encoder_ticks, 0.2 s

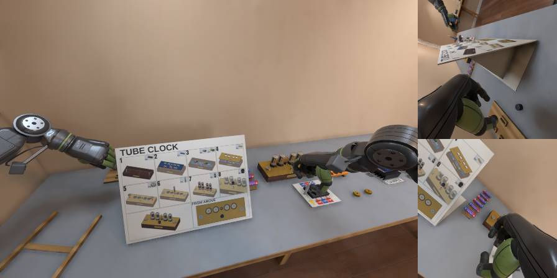R joints 90 59 -74 113 81 -72 25, 480 -195 978, -1 -1 -100, 86 51 -1, 17, tips 17 24 106, 17 70 108, 6 44 74, -10 41 66, -22 39 60. L joints 63 88 -53 87 125 -77 -97, 436 461 958, 42 3 -91, -7 100 0, 18, tips 15 -24 124, 15 -70 126, 7 -44 74, -10 -40 66, -21 -39 59. Torso joints 335. Base. Camera 109 20 1327, 84 18 -52, 21 -98 0
3068,2717,1209,3336,2970,1231,2333,17,17,24,106,17,70,108,6,44,74,-10,41,66,-22,39,60,2767,3044,1446,3041,3470,1177,949,18,15,-24,124,15,-70,126,7,-44,74,-10,-40,66,-21,-39,59,335,0,0,2048

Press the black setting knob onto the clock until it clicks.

3068,2717,1209,3335,2970,1231,2332,18,17,24,107,17,70,108,6,44,73,-10,41,66,-21,39,60,2704,3048,1407,3060,3489,1269,897,18,15,-24,125,15,-70,126,6,-44,74,-10,-40,67,-21,-39,60,335,0,0,2048
